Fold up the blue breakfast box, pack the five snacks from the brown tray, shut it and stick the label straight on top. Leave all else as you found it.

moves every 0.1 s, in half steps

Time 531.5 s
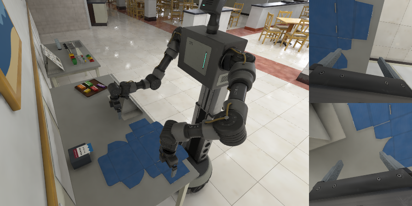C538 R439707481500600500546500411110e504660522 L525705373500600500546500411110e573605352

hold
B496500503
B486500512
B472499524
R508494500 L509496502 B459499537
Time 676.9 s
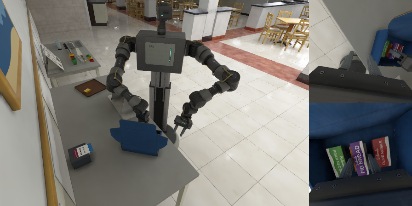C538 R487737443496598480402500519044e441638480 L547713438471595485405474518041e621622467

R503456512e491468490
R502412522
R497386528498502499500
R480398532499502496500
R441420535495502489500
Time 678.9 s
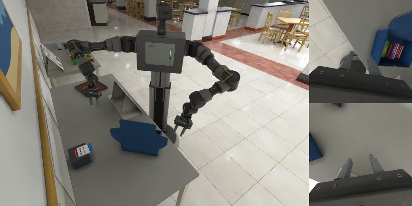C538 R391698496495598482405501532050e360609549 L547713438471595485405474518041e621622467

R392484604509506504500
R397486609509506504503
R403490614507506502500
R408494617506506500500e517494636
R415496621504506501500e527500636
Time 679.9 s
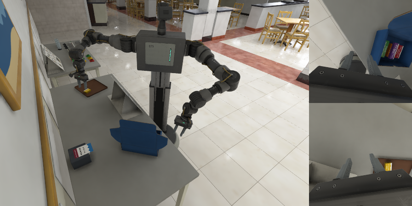C538 R350698555492599490409497541056e370606613 L547713438471595485405474518041e621622467

R448532635497508503500
R452540634496506501500e557506578 Le500500500
R457548630494506502500e553518566 Le500500500
R460558627494506502500e548528555
R463566622495508504500
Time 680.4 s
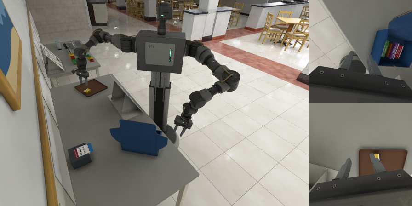C538 R340708584491599487411498546056e383609632 L547713438471595484405474519041e621622467

R463572616494508502503
R468570602492506502500
R473564584492504502500
R485540550
R493516521
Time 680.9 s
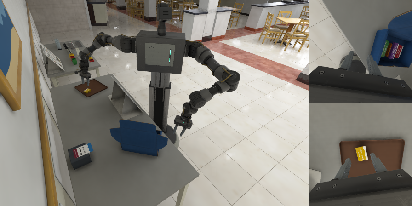C538 R333724607490598482413500550059e388617635 L547713438471595484405474519041e621623466

hold
hold
hold
hold
R500500500
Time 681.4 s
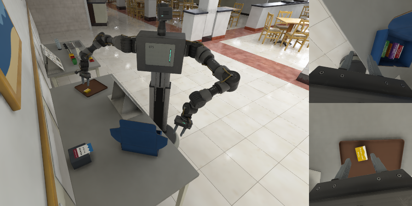C538 R333724608489598482413500550059e388618635 L547713438471595485405474518041e621623466

hold
hold
R500532500
R500564500
R499578498
R499570498
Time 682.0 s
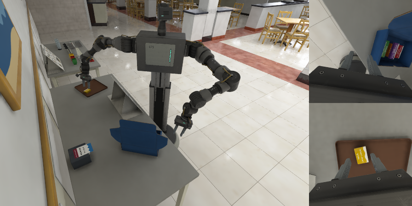C538 R333733607490598482413500550059e386625632 L548713438471595484405474518041e621623466

R499558498e499556482
R500548500e508556485
R502528501500502500500e506540492
hold
R500502500
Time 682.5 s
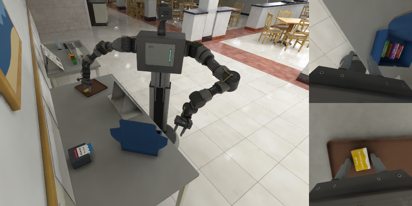C538 R333743607490598482414500551059e387635629 L547713438471595484405474518041e621623466

R500500500500500500494
hold
hold
R500500500500500500494
hold
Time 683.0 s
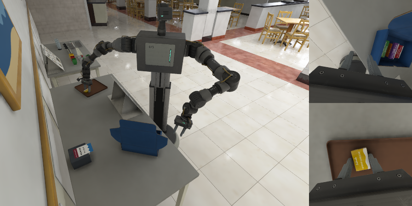C538 R333743607490598482414500551047e387635629 L547713438471595485405474518041e621623466

R500500500500500500494
hold
R502500499500500500494
hold
hold
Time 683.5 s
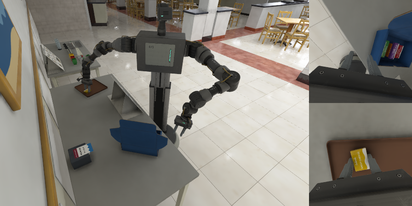C538 R333743607490598482414500550041e387635629 L547713438471595484405474518041e621623466

hold
hold
R500474500
R500446500
R501420502
R500408500e508436529
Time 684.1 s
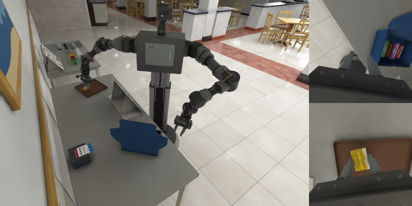C538 R333735607489598482414500551041e388628632 L547713438471595485405474518041e621623466

R501402498e507436527
R504406491499500498500
R517422462502498491500
R530442429502496485500
R544460403503494482500
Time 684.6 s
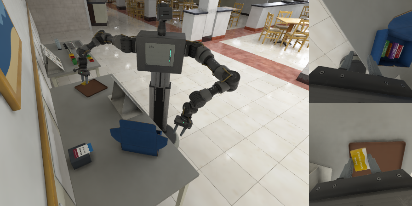C538 R337713598496598483413505549041e387613635 L548713438471595484405474518041e621623466

R550472395504494484500e469492469
R555478391503494487500
R557482391503494489500
R560484394504494491500
R560488394505494495500e464508452
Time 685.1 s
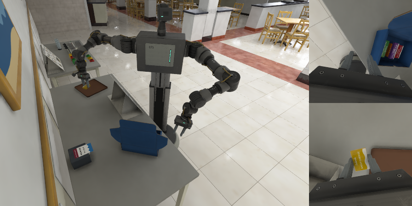C538 R351708572506599487411511545041e379611627 L547713438471595484405474518041e621623466

R562490394503496495500
R562490394503494497500
R565492397504494499500
R567492397504494499500e455504419
R567494398502494499500e458504414
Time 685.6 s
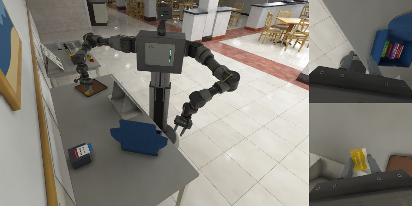C538 R366707547507599490410511542041e369612610 L547713438471595484405474519041e621623466

R570496400502494501500e457500398
R570496402502494501500e460492384
R573498403502494501500
R575496403501494502500
R577496404499494502500
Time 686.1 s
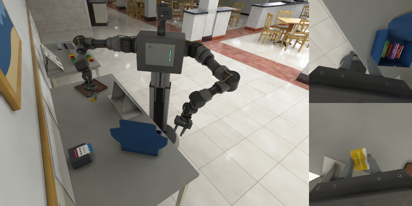C538 R384706523506600492407508537041e360610582 L547713438471595484405474518041e621623466

R578498406499496502500
R581500409499496502500
R583500409499494502500
R585500410499494502500
R588502414498494501500
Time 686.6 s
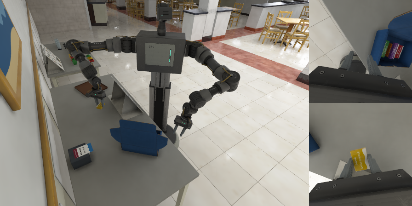C538 R404706500504600492406506533041e361608546 L547713438471595484405474518041e621623466

R591502417496496501500
R592504421496496499500
R593504423496496499500
R596506426496494499500
R600506427496494499500
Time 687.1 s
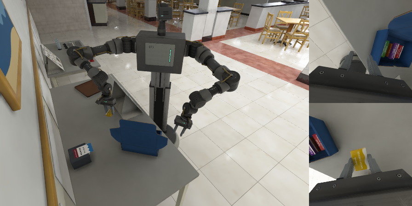C538 R424707483504599489405507530041e374609515 L547713438471595484405474518041e621623466

R603508430496494499500
R604508434
R606510440496496499500e590508413
R608510441496494499500
R609512443496494499500
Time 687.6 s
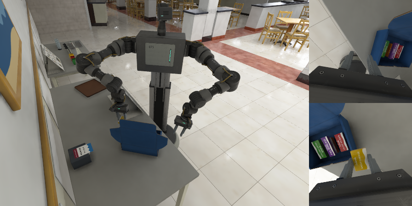C538 R452710465505599486403509525041e395612493 L547713438471595484405474518041e621623466

R609516445496496501500
R608518447495496505500
R606520448494494508500
R602522447492494510500
R594524449492496510500e625518464
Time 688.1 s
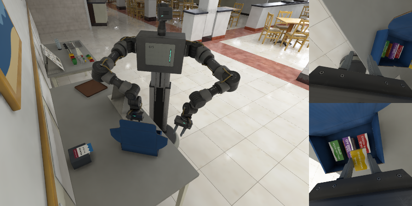C538 R478715452500599483402504520041e423618478 L548713438471595485405474518041e621623466

R573536455492498510500e605520475
R550546461494498508500
R522562473
R505566482
R495562491
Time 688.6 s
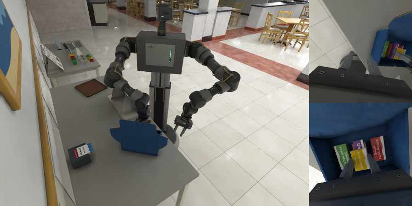C538 R487729444496598480402500519041e442626475 L548713438471595484405474518041e621623466

R495546497498500501511
R498526501
hold
hold
hold
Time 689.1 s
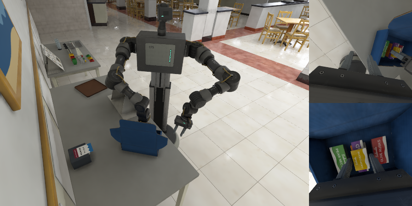C538 R487733444496598480402500519052e443630476 L548713438471595485405474518041e621623466

hold
hold
R500462500 L498482486491526498497
R499424502500498500500 L496464470484552496500
R486402510498490501500 L495452460479570498500
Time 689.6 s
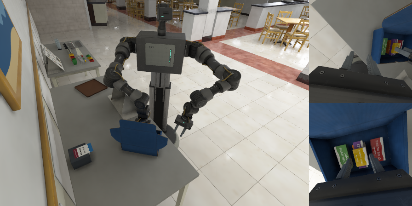C538 R487724444496598479402500518052e441626475 L547709434469594485411478540038e621620466

R467412522496480501497 L493452460477570500500
R437430536492462500500e402434512 L493452460478570502500
R415442544487446499500 L491452461478570504500
R399450538483434498497 L491454461479570506500
R397450518482430497494 L490454463480570510497
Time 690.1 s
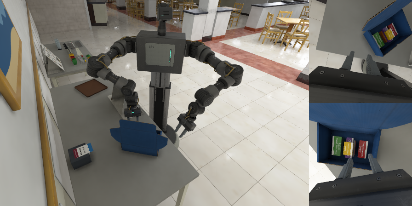C538 R469708452507595470402500478043e416611480 L545698425458590489451487586038e622612465

R399450495484428494500 L492452465480570512497
R400448478485426492500 L494452464481570515500e486466494
R403448462484426488500 L495454466484570517500
R404446454486426485495 L489454466486566516500
R406450451488428485500 L471464471491552513500
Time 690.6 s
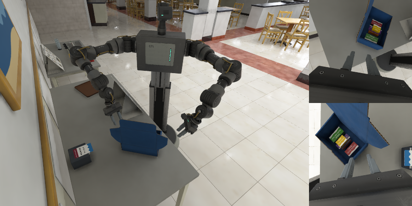C538 R445695446534589470433501426038e384604503 L543686417445584505507498600035e617604463

R408448453488428485500 L452476476494536510500
R413452462490432486500 L433490481497518505500
R425456469492440486497 L425496485
R459466472495454489500 L446500492
R496476470498468492500 L476500496500500500500
